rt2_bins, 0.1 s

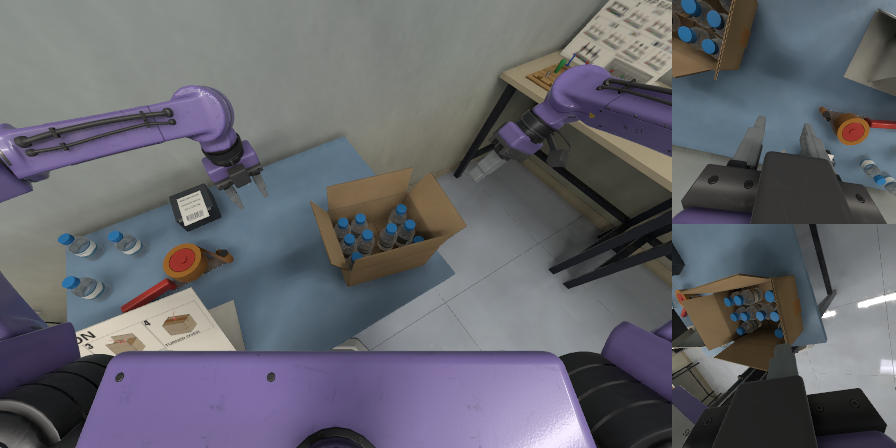R 519 -335 293, -13 46 -88, 24 -85 -48, 0. L 461 195 287, -4 -7 -100, -53 85 -4, 49. Base. Head 0 60. Camera 117 0 758, 50 0 -87, 0 -100 0

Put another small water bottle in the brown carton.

0 128 128 128 128 128 128 255 128 150 129 126 130 130 122 128 128 128 128 128
